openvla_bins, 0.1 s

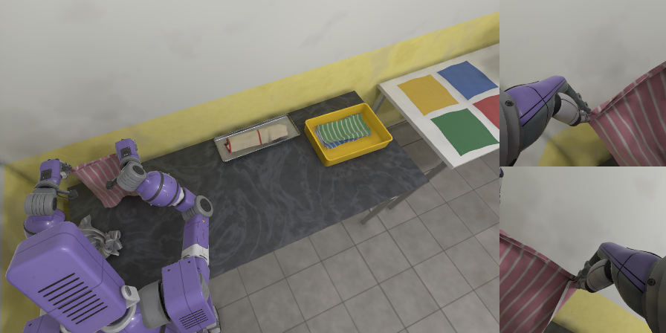R -472 -58 1056, -21 -1 98, -34 -94 -8, 0, tips 16 39 125, 22 48 125, 3 47 125, -13 47 121. L -690 11 1022, -17 -1 99, 28 96 5, 0, tips 16 -39 125, 24 -52 126, 4 -49 125, -13 -47 122. Base. Camera 1308, 0 -49 -87

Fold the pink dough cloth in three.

127 118 118 132 128 130 1 128 128 128 128 128 128 128 128 128 128 128 128 128 120 117 133 126 126 0 128 128 128 128 128 128 128 128 128 128 128 128 128 128 128
